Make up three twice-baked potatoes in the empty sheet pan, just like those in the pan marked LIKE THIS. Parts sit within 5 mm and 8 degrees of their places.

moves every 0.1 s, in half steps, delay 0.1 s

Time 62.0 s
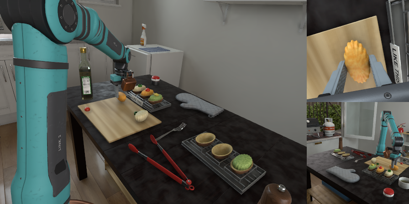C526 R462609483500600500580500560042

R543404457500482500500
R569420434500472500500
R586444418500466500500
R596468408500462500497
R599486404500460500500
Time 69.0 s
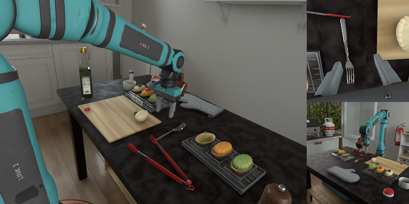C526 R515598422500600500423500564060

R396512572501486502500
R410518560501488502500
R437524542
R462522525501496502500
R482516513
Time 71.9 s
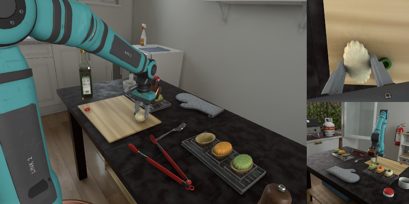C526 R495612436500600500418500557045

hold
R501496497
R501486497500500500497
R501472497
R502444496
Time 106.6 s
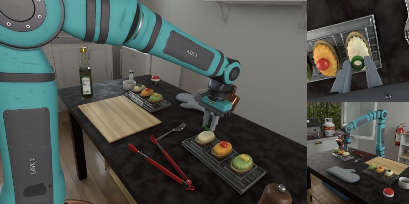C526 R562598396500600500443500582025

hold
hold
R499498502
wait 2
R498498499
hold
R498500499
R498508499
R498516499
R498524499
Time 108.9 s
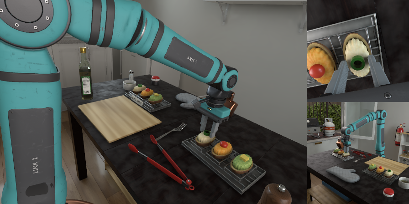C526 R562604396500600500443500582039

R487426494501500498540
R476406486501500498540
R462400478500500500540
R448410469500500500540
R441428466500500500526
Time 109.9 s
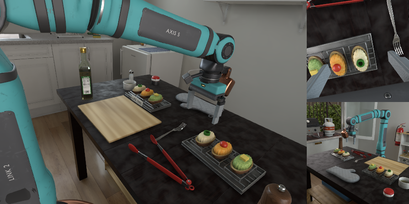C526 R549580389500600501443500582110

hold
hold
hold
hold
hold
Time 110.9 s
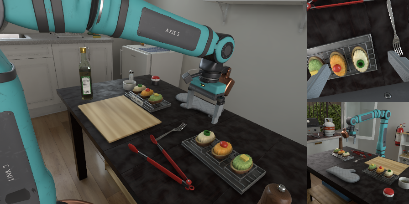C526 R549579389500600500443500582110

done
